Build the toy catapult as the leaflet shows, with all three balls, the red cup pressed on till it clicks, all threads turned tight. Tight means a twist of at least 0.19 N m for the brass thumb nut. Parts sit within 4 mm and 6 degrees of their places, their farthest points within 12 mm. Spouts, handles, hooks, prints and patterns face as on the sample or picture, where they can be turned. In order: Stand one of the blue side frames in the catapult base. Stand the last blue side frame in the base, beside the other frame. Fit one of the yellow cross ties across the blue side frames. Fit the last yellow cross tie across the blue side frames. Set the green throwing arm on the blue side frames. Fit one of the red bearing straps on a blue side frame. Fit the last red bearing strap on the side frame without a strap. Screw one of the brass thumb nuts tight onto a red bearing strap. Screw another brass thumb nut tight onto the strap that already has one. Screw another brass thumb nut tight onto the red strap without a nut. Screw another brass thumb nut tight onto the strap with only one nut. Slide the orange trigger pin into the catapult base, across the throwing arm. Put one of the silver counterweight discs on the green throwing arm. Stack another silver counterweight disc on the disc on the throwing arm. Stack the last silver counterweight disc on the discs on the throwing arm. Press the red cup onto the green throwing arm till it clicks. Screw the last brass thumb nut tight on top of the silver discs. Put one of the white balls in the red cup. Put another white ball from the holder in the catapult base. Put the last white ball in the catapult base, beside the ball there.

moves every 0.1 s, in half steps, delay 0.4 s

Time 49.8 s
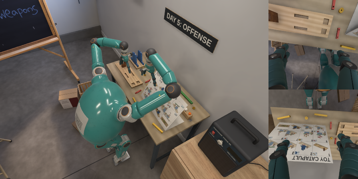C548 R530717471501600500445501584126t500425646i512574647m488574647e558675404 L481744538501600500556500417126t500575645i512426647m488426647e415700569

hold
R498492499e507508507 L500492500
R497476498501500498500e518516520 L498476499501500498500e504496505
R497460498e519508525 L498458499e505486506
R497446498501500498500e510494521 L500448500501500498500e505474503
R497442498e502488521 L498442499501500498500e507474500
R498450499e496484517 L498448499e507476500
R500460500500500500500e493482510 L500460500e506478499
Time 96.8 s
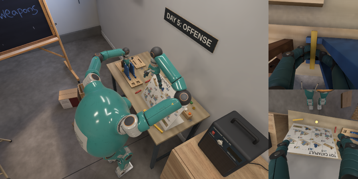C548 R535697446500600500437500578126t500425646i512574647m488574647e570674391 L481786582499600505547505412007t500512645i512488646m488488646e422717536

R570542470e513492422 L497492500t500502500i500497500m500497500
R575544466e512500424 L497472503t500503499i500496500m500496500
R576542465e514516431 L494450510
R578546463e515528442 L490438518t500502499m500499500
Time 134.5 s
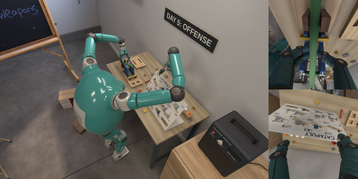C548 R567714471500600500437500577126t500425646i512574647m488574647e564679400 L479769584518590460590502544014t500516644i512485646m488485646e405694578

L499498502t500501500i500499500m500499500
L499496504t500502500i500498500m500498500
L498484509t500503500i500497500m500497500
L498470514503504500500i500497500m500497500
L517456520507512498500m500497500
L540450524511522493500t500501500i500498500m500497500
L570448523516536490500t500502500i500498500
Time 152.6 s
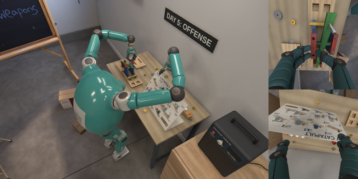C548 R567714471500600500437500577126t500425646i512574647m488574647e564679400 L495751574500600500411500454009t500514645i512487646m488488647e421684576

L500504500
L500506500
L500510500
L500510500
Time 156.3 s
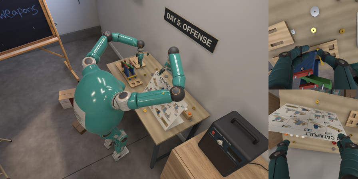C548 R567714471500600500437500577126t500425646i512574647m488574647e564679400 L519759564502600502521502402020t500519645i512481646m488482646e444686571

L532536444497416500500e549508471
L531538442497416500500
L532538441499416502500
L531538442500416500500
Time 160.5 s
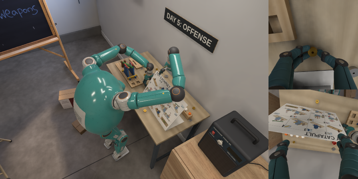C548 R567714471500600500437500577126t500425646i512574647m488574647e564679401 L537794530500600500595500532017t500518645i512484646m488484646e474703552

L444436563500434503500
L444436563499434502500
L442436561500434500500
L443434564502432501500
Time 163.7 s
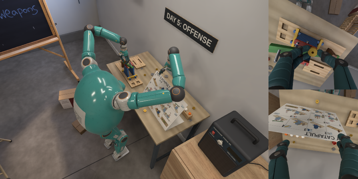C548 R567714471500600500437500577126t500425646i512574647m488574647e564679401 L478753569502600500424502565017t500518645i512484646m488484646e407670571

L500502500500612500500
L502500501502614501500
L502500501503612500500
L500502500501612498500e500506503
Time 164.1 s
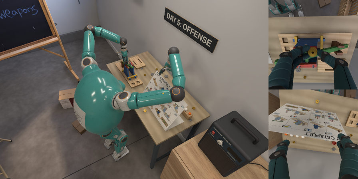C548 R567714471500600500437500577126t500425646i512574647m488574647e564679401 L479754569502600499469501595017t500518645i512484646m488484646e407671572

L499502502500612500500
L499500502500612500500
L502502501501612498500
L502502501501614498500e500506503
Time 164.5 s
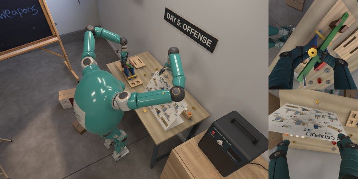C548 R567714471500600500437500577126t500425646i512574647m488574647e564679400 L479754568501600499550500586017t500518645i512484646m488484646e408673573

L499500502501614498500
L499500502503614500500
L499502502503612500500e499502502
L499502502500612500500
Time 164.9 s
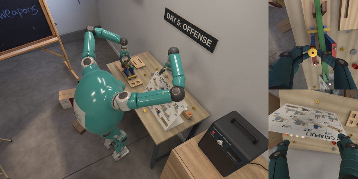C548 R567714471500600500437500577126t500425646i512574647m488574647e564679400 L479754568501600499598500520017t500518645i512484646m488484646e407675574

L500500500500612500500
L500500500501612498500e497502500
L500502500501614498500
L499502502501614498500
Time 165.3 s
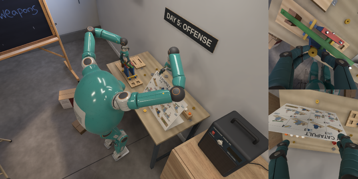C548 R567714471500600500437500577126t500425646i512574647m488574647e564679400 L479754568501600501580500440017t500518645i512484646m488485646e407676574

L499502502500612500500
L499500502502612501500e499504502
L499500502503614500500
L500500500501614498500
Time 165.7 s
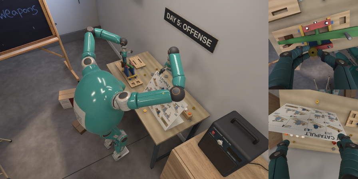C548 R567714471500600500437500577126t500425646i512574647m488574647e564678400 L479754568502600501508501400017t500518645i512484646m488485646e406677574

L499500502500612500500e496506502
L499500502500604500500
L500500500500566500500
L500502500500524500500
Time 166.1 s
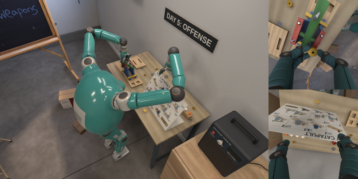C548 R567714471500600500437500577126t500425646i512574647m488574647e564679401 L479754568502600501431502427017t500518645i512484646m488485646e406678575

hold
hold
L500500500500496500500t500495498i500504499m500503499
L500500500500484500500t500501500i500501500m500501500
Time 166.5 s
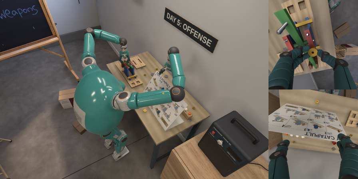C548 R567714471500600500437500577126t500425646i512574647m488574647e564679400 L479754568502600500401502488017t500518645i512484646m488485646e405680575

L498498499501444498500t500502500i500498500m500499500e497492497
L498496499501404496500t500502500i500497500m500498500
L498498499500386497500
L500500497498382499500e505488497
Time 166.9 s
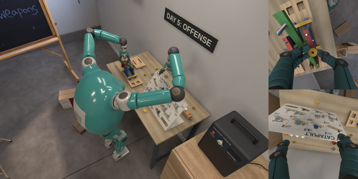C548 R567714471500600500437500577126t500425646i512574647m488574647e564679400 L479754568502600500401502489017t500518645i512484646m488484646e405680575

L501500498499382502500m500498500
L504498498499382502500
L503502500500380500500
L502500501500382500500t500501500i500499500m500499500e510490498
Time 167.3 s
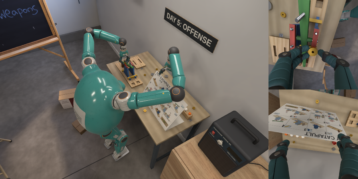C548 R567714471500600500437500577126t500425646i512574647m488574647e564679400 L478754568504600502424504435022t500521645i512481646m488482646e404679575

L502500501500382500500m500499500
L504498501500382500500
L502500501497380500500i500499500
L502500501497380500500e504492498
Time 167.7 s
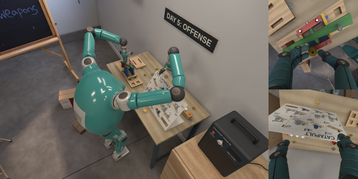C548 R567714471500600500437500577126t500425646i512574647m488574647e564679400 L479754568501600503502503400023t500521645i512481646m488481646e406677574

L500500503500382500500m500499500
L500500503500382500500
L500502503499382502500e504494498
L500500503499382502500
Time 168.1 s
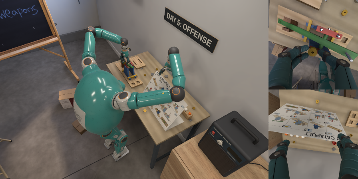C548 R567714471500600500437500577126t500425646i512574647m488574647e564679400 L479754568499600502579502438025t500522645i512480646m488480646e408676574

L500498503500382500500
L497500503500382500500e497490497
L496500502500382500500
L497500500498382499500
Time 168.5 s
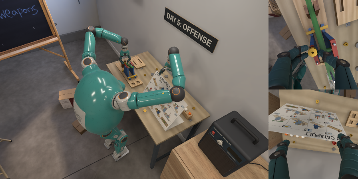C548 R567714471500600500437500577126t500425646i512574647m488574647e564679400 L479754569498600499598502521025t500522645i512479646m488479646e409674574

L497502500497382500500e494492498
L497500500499380502500
L498498499499382502500
Re502500501 L497504497499382502500e495490496
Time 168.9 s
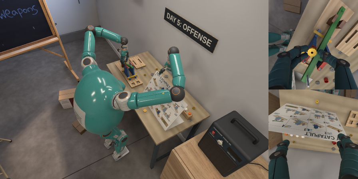C548 R567714471500600500437500577126t500425646i512574647m488574647e564678400 L479753569500600498545502589025t500522645i512479646m488479646e408672573

L498500499500382500500
L498498499500392500500
L500496500498432499500
L498502499500474500500
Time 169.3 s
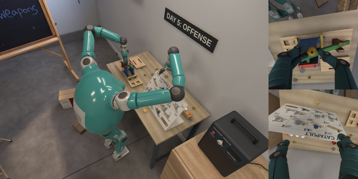C548 R567714471500600500437500577126t500425646i512574647m488574647e564678400 L479754569502600497460503592025t500522645i512479646m488479646e407671572

L500502500500496500500
hold
hold
L500500500500508500500t500497500i500503500m500503500
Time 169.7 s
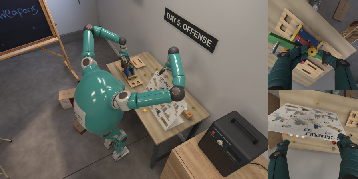C548 R567714471500600500437500577126t500425646i512574647m488574647e564678400 L478754569504600499409504541025t500522645i512479646m488479646e406669571

L500500500500524500500t500496500i500504500m500504500
L502500501500562500500e504502501
L502502501500596500500t500499500i500501500m500499500
L502504501502614501500t500497499i500503499m500502499
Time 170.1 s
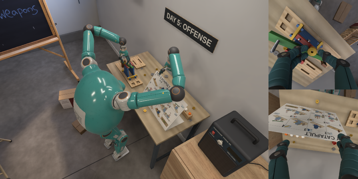C548 R567714471500600500437500577126t500425646i512574647m488574647e564678400 L478754569504600499408504540025t500522645i512479646m488479646e406669571

L502502501503616500500t500493497i500506498m500505498e506504502
Re503508503 L502500501501618498500t500492497i500507498m500506498
L502500501500618500500t500491497i500509497m500507498
L503500500500618500500
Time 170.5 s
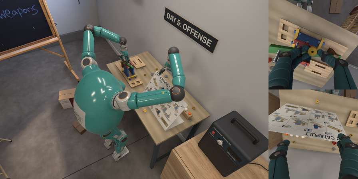C548 R567714471500600500437500577126t500425646i512574647m488574647e564678400 L479754569503600498433504574020t500519645i512481647m488482646e407670572

L503498500501616498500i500509497e506504502
L503500500501618498500
L501500498501618498500t500494498i500508498m500505499
L501500498501618498500t500495498i500506498m500503499
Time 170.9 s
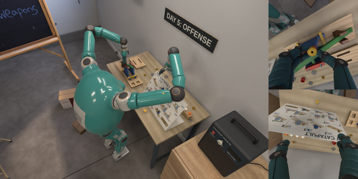C548 R567714471500600500437500577126t500425646i512574647m488574647e564679401 L479754569501600497515503599017t500516644i512481646m488483645e408672573

L500500500503616500500i500507498e502502501
L498500499502618501500
L500500497500618500500t500493497m500504499
L500502497500618500500t500492497e497508503
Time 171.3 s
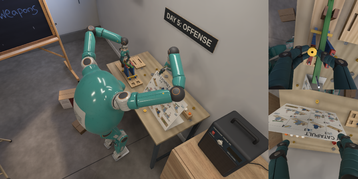C548 R567714471500600500437500577126t500425646i512574647m488574647e564679400 L480754569499600498585502552017t500517645i512482646m488484646e409674573

L497500497501618498500t500491497i500508498m500505499
L497500497501618498500e492504501
L497500500500618500500i500509497
L497500500500618500500t500491497
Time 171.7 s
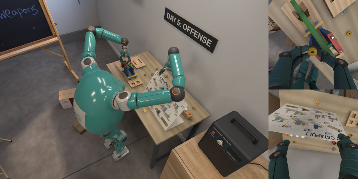C548 R567714471500600500437500577126t500425646i512574647m488574647e564679401 L480754568498600501595502468017t500517645i512482646m488484645e409675574

L497500500501618498500e489506501
L497500500501616498500
L497500500501616498500
L497500500500618500500e492504501
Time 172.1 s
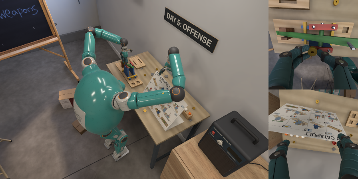C548 R567714471500600500437500577126t500425646i512574647m488574647e564679401 L479754568500600503536503407017t500517645i512482646m488484646e408677574

L499500502502618501500
L500500503501618498500
L499500502501610498500e494504500
L499500502500570500500
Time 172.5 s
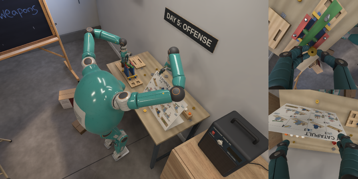C548 R567714471500600500437500577126t500425646i512574647m488574647e564679400 L479754568503600503451504413017t500517645i512482646m488484646e405679575

hold
hold
hold
L500500500500496500500t500495498i500504498m500503499
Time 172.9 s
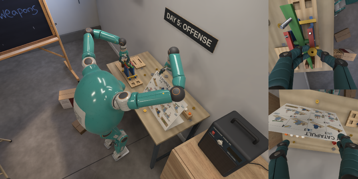C548 R567714471500600500437500577126t500425646i512574647m488574647e564679401 L478754568505600501402505479017t500517645i512482646m488484646e403679575

L501500498500484500500t500501500i500501500m500501500
L501498498500446500500t500502500i500499500m500498500
L500498497500406500500t500502500i500497500m500497500
L500498497499386502500t500501500e507490498
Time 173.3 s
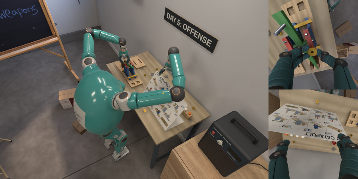C548 R567714471500600500437500577126t500425646i512574647m488574647e564679401 L478754569505600500401505490017t500517645i512482646m488484646e403679575

L501498498499380502500
L504498498500382500500
L504500498500382500500t500501500m500499500e511494499
L503500500498380499500
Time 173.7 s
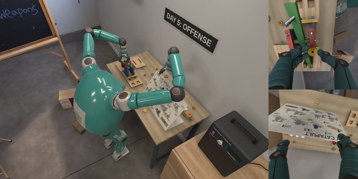C548 R567714471500600500437500577126t500425646i512574647m488574647e564679401 L478754568504600502412505454021t500519645i512481647m488482646e404679575

L502500501498382499500e511488496
L502502501499382502500
L504500501499382502500t500501500
L502500501499380502500
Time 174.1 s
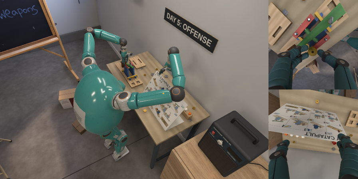C548 R567714471500600500437500577126t500425646i512574647m488574647e564679401 L479754568502600503480504402023t500520645i512479646m488481646e406678575

L500500503500382500500e507494498
L500500503500382500500m500499500
L500500503498382499500e503490497
L500500503498382499500
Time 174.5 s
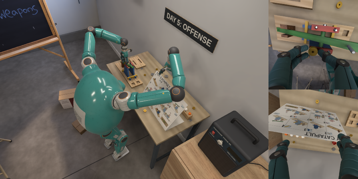C548 R567714471500600500437500577126t500425646i512574647m488574647e564679401 L480754568499600502563502422024t500521645i512479646m488480646e408676574

L500500503499382502500
L499498502499380502500e500492497
L499500502499382502500
L499500502500382500500
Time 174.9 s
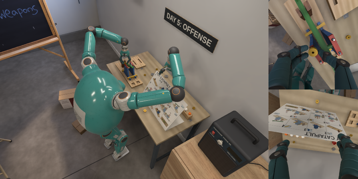C548 R567714471500600500437500577126t500425646i512574647m488574647e564679401 L479754569499600500600501500025t500522645i512479646m488480646e409674574

L496502502500382500500e494492498
L497500500500380500500
L497498500497380500500
Re501502498 L496502499497380500500e495490496
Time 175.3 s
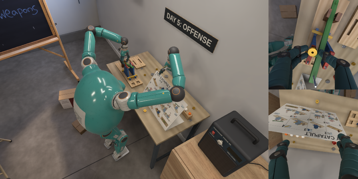C548 R567714471500600500437500577126t500425646i512574647m488574647e564679400 L479754569500600498564502577025t500522645i512479646m488479646e409673573

L497500500499382502500
L498500499500384500500
L498500499500390500500
L498500499500430500500
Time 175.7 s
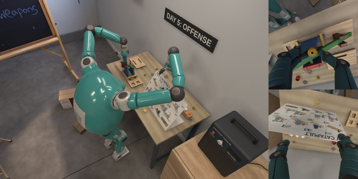C548 R567714471500600500437500577126t500425646i512574647m488574647e564678400 L479754569502600497480503598025t500522645i512479646m488479646e407672572

L500500500500474500500
L500500500
hold
L500500500500502500500t500497500i500504500m500503500e503494497
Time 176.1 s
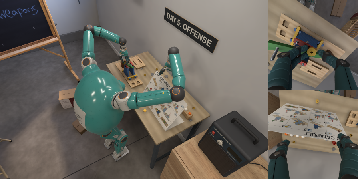C548 R567714471500600500437500577126t500425646i512574647m488574647e564678400 L478754569504600499413504549026t500522645i512479646m488479646e406670571

L500500500500510500500t500496500m500504500
L503500500500524500500i500499500
L503500503500560500500t500499500i500501500m500499500
L500502503500596500500t500497499i500504499m500501499
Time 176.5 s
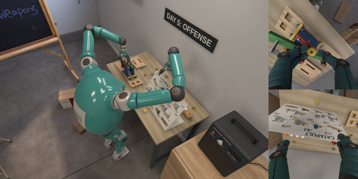C548 R567714471500600500437500577126t500425646i512574647m488574647e564678400 L478754569504600499408504539026t500522645i512479646m488479646e406670571

L502502501500614500500t500494497i500507498m500504498e503510505
L502502501500618500500t500493497m500505498
L504500501503618500500i500507498m500505499e509504502
L503500500501618498500t500495499
